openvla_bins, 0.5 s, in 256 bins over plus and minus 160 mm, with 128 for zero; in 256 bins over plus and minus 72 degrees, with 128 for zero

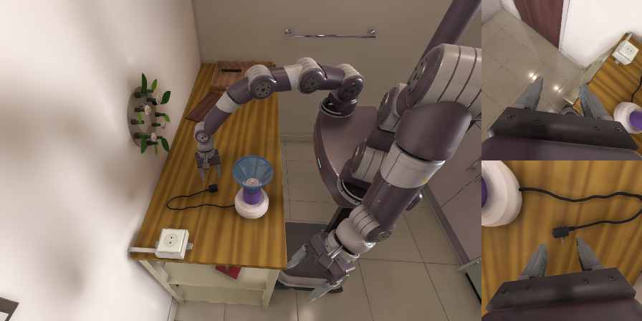R -129 65 1029, 5 76 65, -97 20 -16, 56. L 148 287 573, -50 74 44, -44 -66 61, 70. Base. Camera 897, -1 -66 -75

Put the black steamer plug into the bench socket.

131 150 144 129 128 128 152 128 128 128 128 128 128 191 128 128 128
